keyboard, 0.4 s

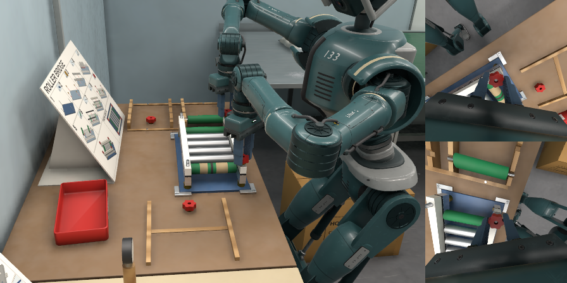R 59 557 1297, 0 100 0, 84 0 54, 30. L 91 557 1009, 0 100 0, -61 0 -79, 31. Base. Camera 647, 1 45 89, 100 -3 0

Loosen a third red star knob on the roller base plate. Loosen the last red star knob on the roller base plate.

R> q47 x4 L> q47 x4
